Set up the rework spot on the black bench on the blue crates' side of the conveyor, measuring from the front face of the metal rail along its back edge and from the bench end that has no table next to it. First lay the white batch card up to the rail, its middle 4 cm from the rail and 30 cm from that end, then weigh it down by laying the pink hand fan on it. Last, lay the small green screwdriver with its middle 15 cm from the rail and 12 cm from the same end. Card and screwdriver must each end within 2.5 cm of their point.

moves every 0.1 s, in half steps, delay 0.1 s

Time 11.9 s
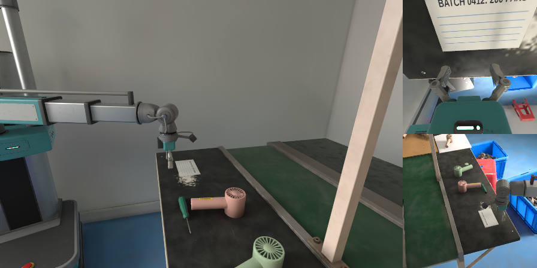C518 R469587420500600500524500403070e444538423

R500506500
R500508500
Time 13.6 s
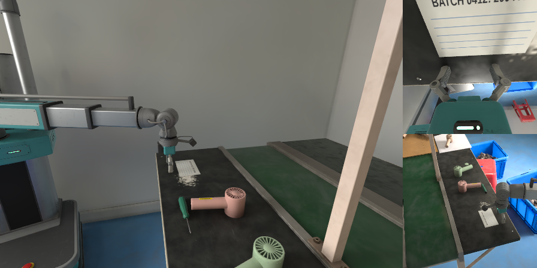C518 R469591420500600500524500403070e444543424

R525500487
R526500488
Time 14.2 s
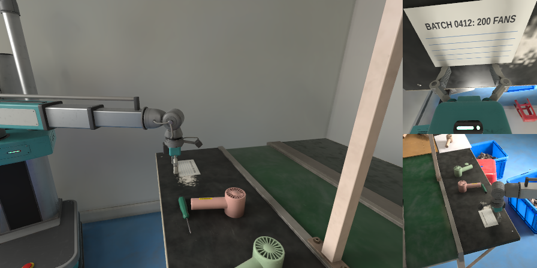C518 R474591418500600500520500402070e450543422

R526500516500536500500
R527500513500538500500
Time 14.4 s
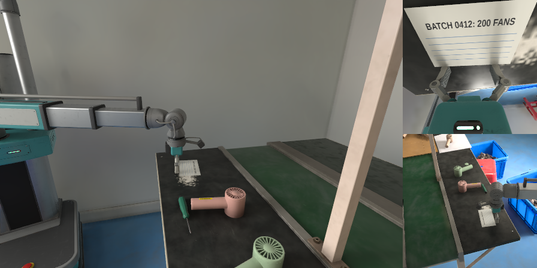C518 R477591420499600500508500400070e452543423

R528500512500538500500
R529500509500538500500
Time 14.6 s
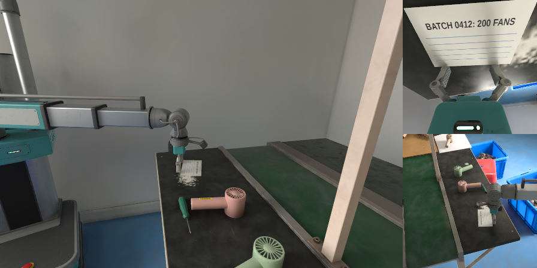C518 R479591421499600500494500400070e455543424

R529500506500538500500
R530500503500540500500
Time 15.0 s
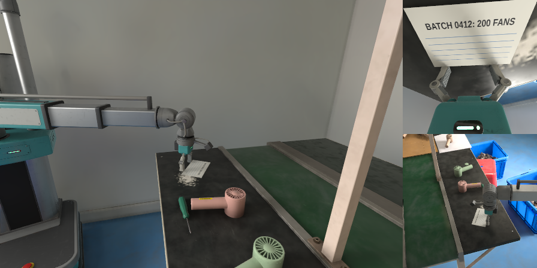C518 R485591423499600500467500406070e461543425

R534500495500538500500
R534500492500538500500
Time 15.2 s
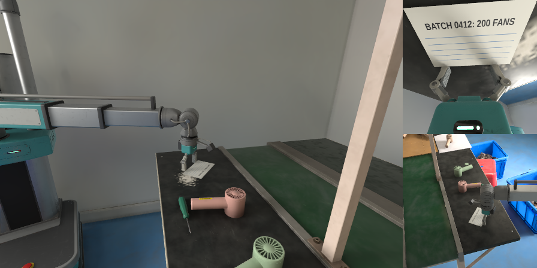C518 R488591423499600500454500411070e464543425

R533500488500538500500
R534500485500536500500
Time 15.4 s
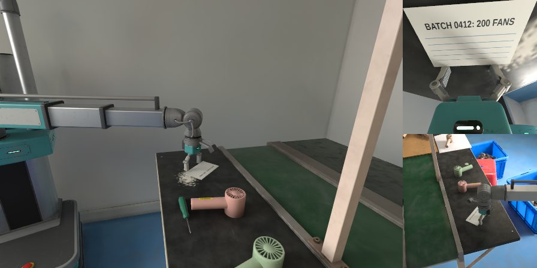C518 R491591422499600500444500417070e467543425

R536500474500530500500
R536500464500520500500
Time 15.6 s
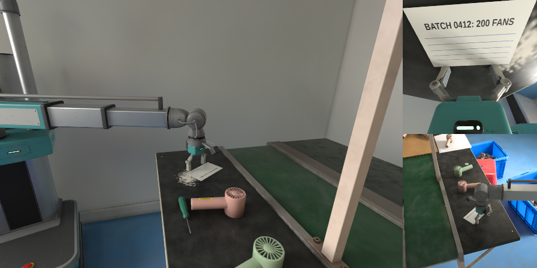C518 R495591421499600501431500428070e471543423

R530500456499500498500
R523500456499478498500
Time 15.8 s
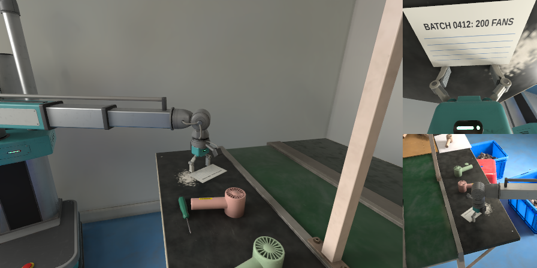C518 R499591417499600501425500434070e475543420

R516500458500466500500
R516500461500462500500
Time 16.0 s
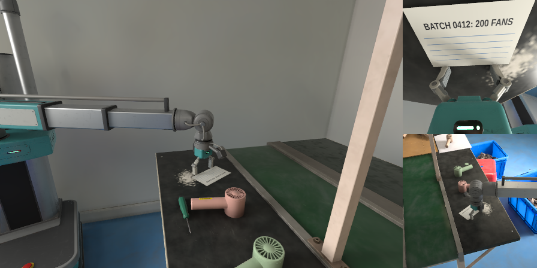C518 R501591413500600500430500429070e477543416

R517500465500462500500
R516500468500462500500
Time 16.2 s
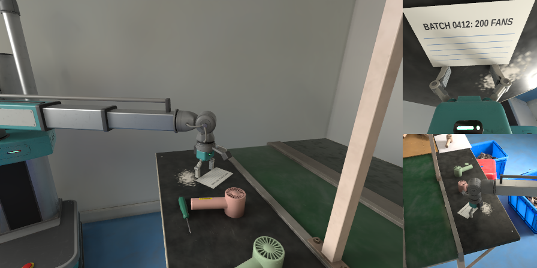C518 R503591408500600500440500420070e479543413

R518500470500460500500
R518500470500460500500
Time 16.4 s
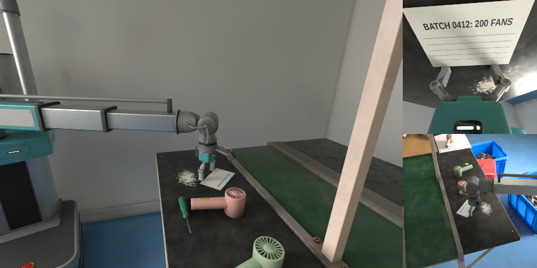C518 R505591405500600500452500412070e480543410

R520500473500462500500
R522500476500462500500
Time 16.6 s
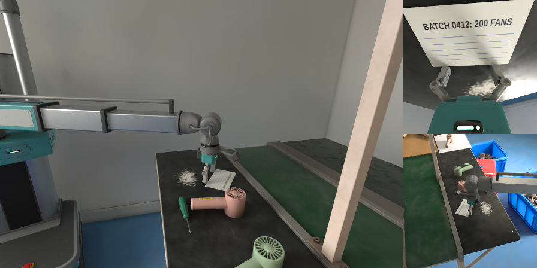C518 R507591402499600500465500406070e482543407

R523500478500462500500
R523500478500462500500
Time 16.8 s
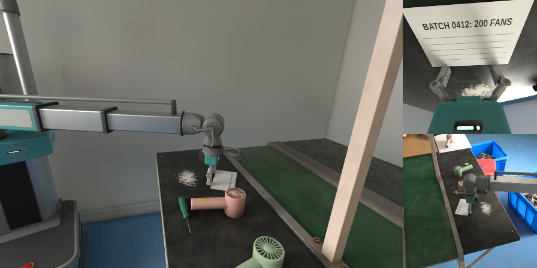C518 R508591400499600500475500403070e485543404

R525500479500462500500
R524500482500462500500
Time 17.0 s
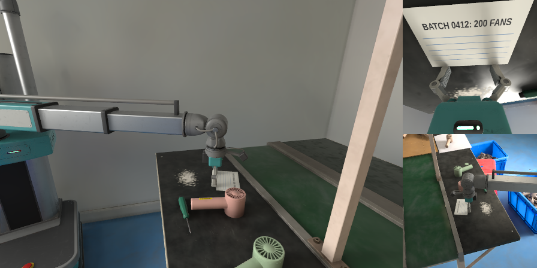C518 R511591397499600500493500400070e487543402

R523500488500466500500
R520500490500472500500
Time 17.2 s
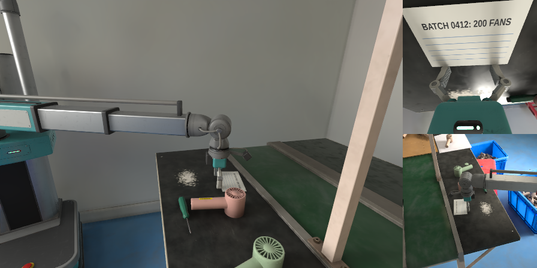C518 R514591395499600500507500400070e490543400

R517500493500478500500
R514500495500484500500
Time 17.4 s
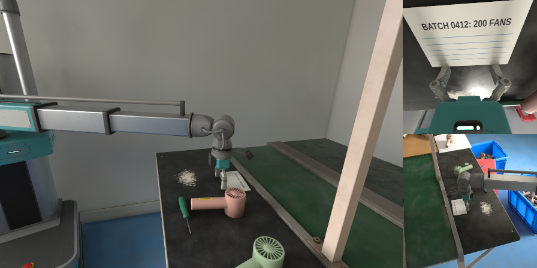C518 R516591394499600500518500402070e492543399

hold
hold
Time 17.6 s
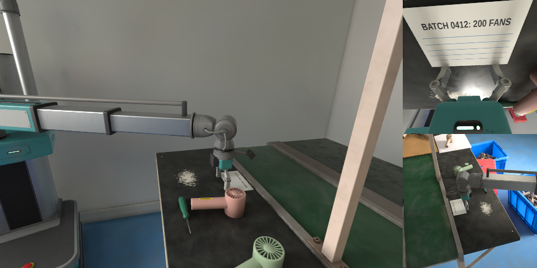C518 R517591393499600500523500403070e493543399

hold
R501496502
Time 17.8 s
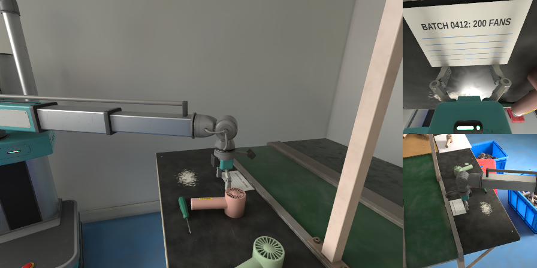C518 R517591393499600500525500403070e493543399

R501484502500500500500e498482501
R498466501e498468501
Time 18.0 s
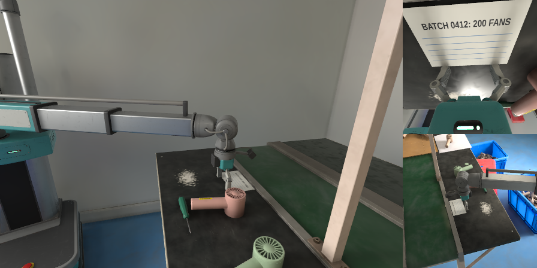C518 R518591393499600500525500403070e494542399

R498450501e498458501
R498442501e498454501
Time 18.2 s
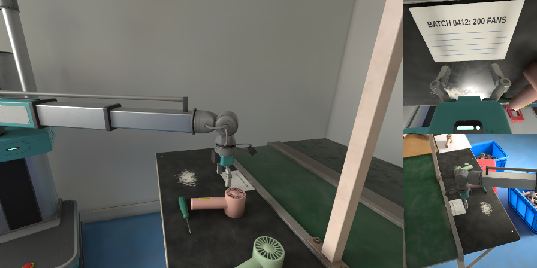C518 R518588393499600500525500403070e494539399

R500442500e498454501
R500442500e498456501
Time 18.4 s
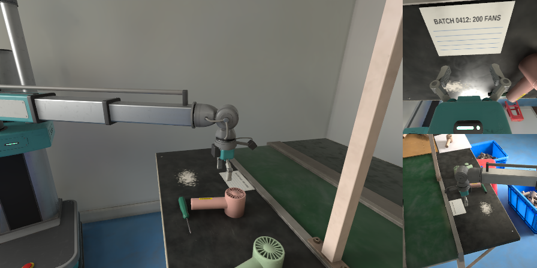C518 R518582393499600500525500403070e494534399

R500446500e498456501
R498456501e497456500
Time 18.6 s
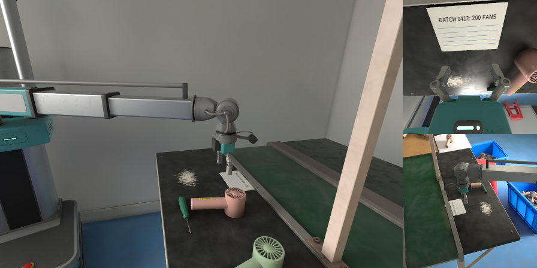C518 R518578393499600500525500403070e494529399

R498474501e497474500
R500492500
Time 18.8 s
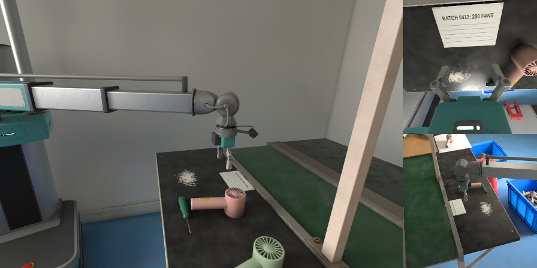C518 R518573393499600500525500403070e493524399

hold
hold
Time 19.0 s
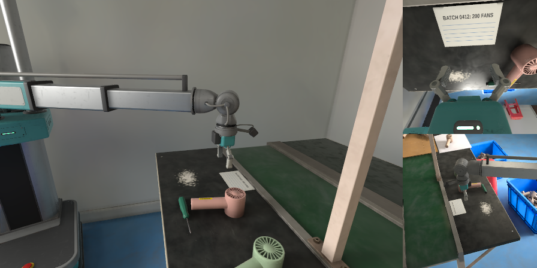C518 R518572393499600500525500403070e493523399

hold
R496498474500504497486
R490498443500508497500
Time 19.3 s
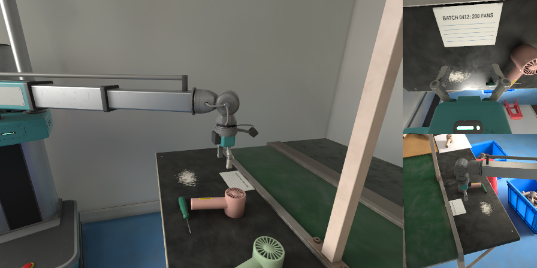C518 R518572393499600500525500403070e493523399

R485500415502512499500
R482500401500514500500
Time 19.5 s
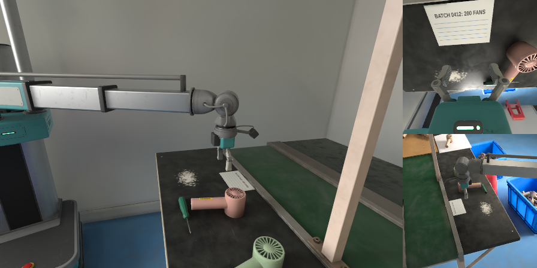C518 R517572389500600500523500403067e492523394

R479500394500514500500
R480498395500514500500
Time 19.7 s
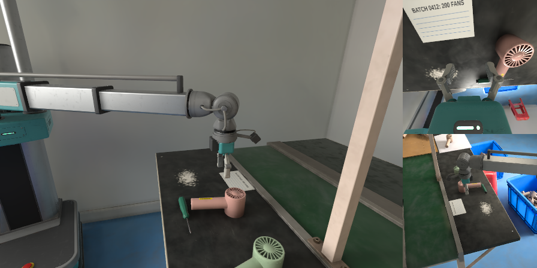C518 R515572377500600500517500401056e490523384

R483500413500512500500
R490500438500510500500
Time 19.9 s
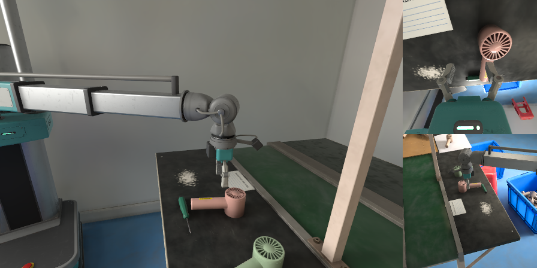C518 R512572366501600501512501401056e488523374

R495500469
R497500490
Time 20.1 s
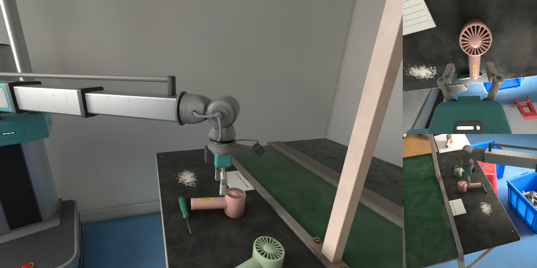C518 R511572359501600501508501400056e487523367

hold
hold
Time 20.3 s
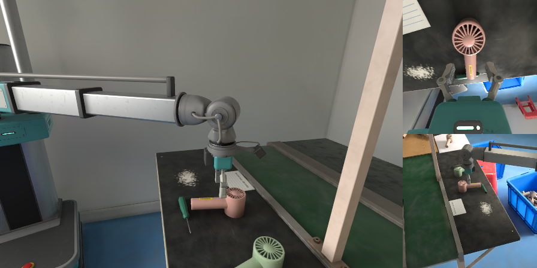C518 R511572357501600501507501400056e487523366

R500500500
R500510500e501510502
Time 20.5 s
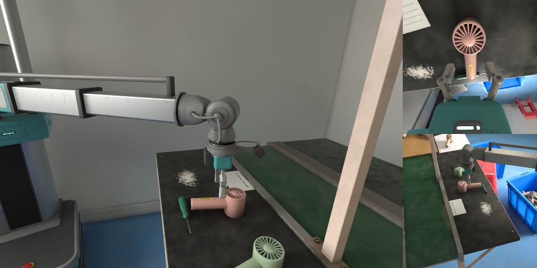C518 R511572357501600501508501400056e487523366

R500526500e501526502
R500542500e501540502
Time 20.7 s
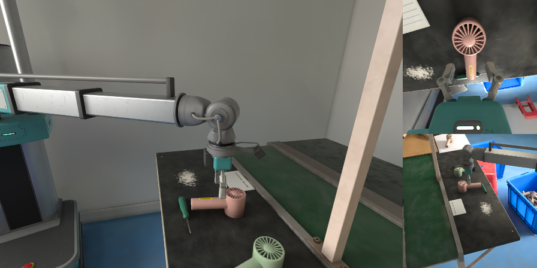C518 R511574357501600501508500400056e487524366

R500550500e501544502
R500548500e501546502
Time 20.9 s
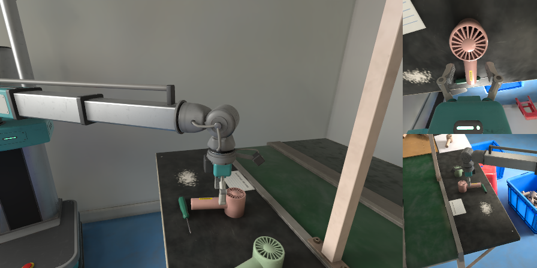C518 R511578357501600501508500400056e487528366

R500538500e501538502
R500520500e501520502
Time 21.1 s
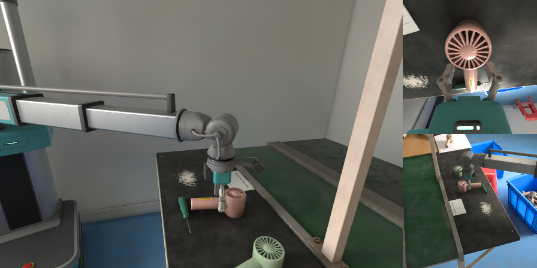C518 R511583357501600501508500400056e487533366

hold
hold
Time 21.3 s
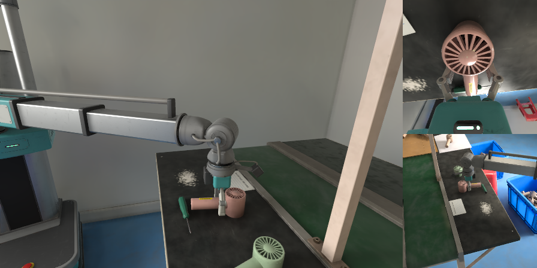C518 R511585357501600501508500400056e487536366

hold
hold
R500500500498500501468
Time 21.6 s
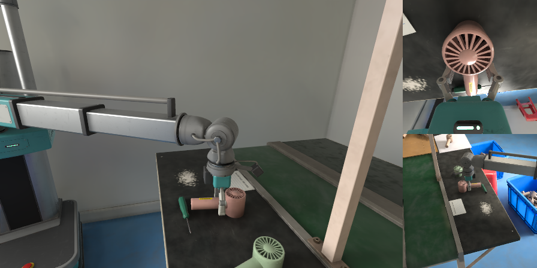C518 R511585357501600501508500400056e487536366

hold
hold
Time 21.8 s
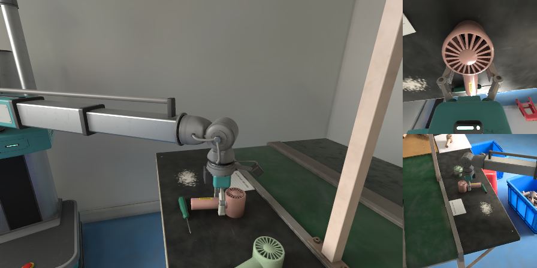C518 R511585357500600500508500400056e487536366

hold
hold
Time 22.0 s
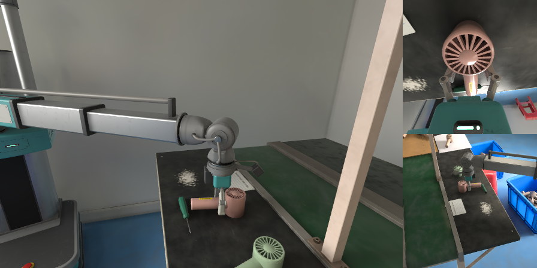C518 R511585357500600500508500400047e487536367

hold
hold
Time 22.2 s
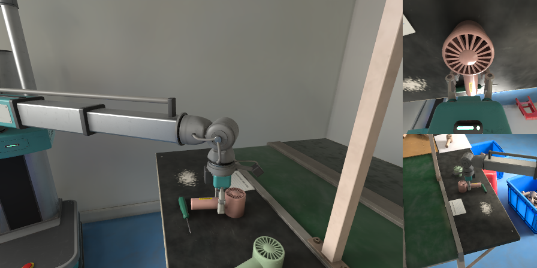C518 R511585357500600500508500400030e487536367

hold
R500494500
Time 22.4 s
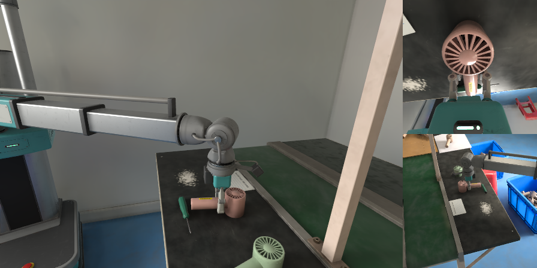C518 R511585357500600500508500400028e487536367

R500482500500500500495e500482503
R498466501e500468503
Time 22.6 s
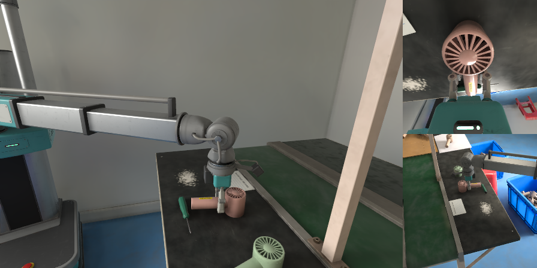C518 R511585357500600500508500400028e487536367

R498460501e500462503
R500466500e500468500
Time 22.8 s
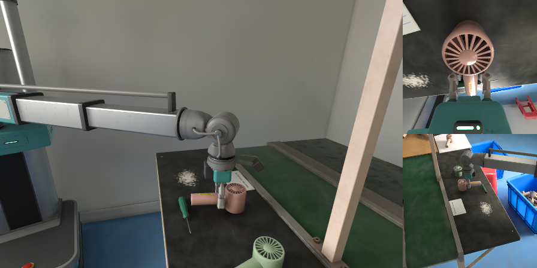C518 R511580357500600500508500400028e487532367

hold
hold
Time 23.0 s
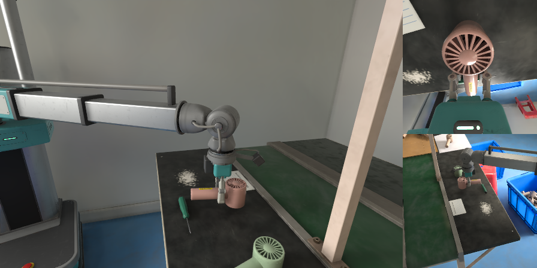C518 R511577357500600500508500400028e487529367

hold
R503500510500510500500
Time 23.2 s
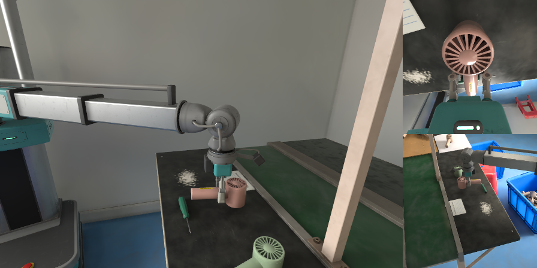C518 R511577357500600500508500400028e488528367

R508498521500520500500
R512498531500528500500
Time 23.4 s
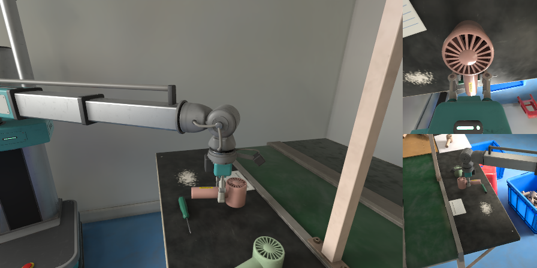C518 R511577359500600500503500400028e488528367

R513500535500534500500
R516500538499536498500
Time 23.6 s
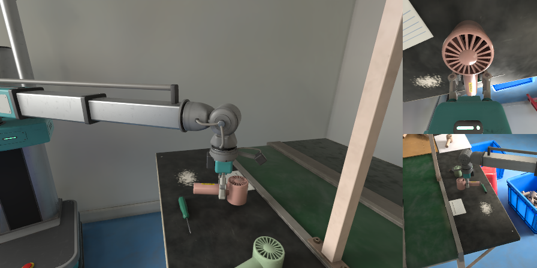C518 R512577361500600500495500400028e489528370

R516500538499538498500
R516498538500538500500
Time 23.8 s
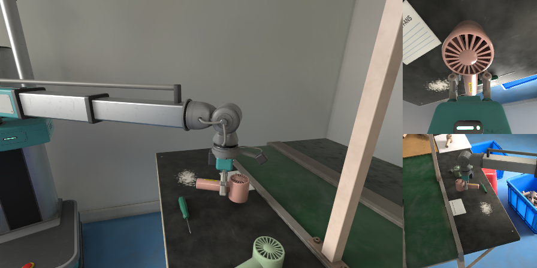C518 R515577366500600499478499402028e490528374

R516498538502536499500
R514498539502536499500
